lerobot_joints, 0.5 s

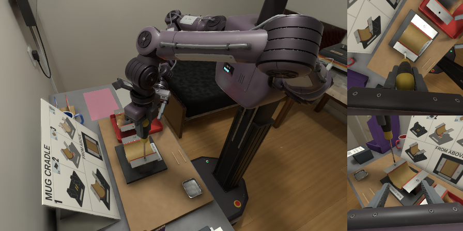R joints 54 79 -89 134 -3 -13 -115, 442 -99 169, 59 66 -47, 74 -67 0, 70. L joints 125 13 -121 86 -70 35 -79, 525 60 264, 0 0 -100, -86 -51 0, 29. Torso joints 783. Base. Camera 666 485 735, -37 -64 -67, -90 44 8
{"right_j1.pos": 53.6, "right_j2.pos": 79.4, "right_j3.pos": -88.5, "right_j4.pos": 133.9, "right_j5.pos": -2.6, "right_j6.pos": -13.4, "right_j7.pos": -115.0, "right_grip.pos": 64, "left_j1.pos": 125.1, "left_j2.pos": 12.6, "left_j3.pos": -121.4, "left_j4.pos": 86.2, "left_j5.pos": -69.5, "left_j6.pos": 35.1, "left_j7.pos": -78.8, "left_grip.pos": 26, "t1.pos": 782.5, "forward.pos": 0.0, "left.pos": 0.0, "turn_left.pos": 0.0}

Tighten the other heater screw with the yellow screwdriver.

{"right_j1.pos": 53.6, "right_j2.pos": 79.4, "right_j3.pos": -88.6, "right_j4.pos": 133.9, "right_j5.pos": -2.5, "right_j6.pos": -13.4, "right_j7.pos": -115.0, "right_grip.pos": 64, "left_j1.pos": 123.7, "left_j2.pos": 13.3, "left_j3.pos": -119.4, "left_j4.pos": 85.5, "left_j5.pos": -71.6, "left_j6.pos": 34.0, "left_j7.pos": -13.2, "left_grip.pos": 0, "t1.pos": 782.4, "forward.pos": -0.1, "left.pos": 0.1, "turn_left.pos": 0.0}
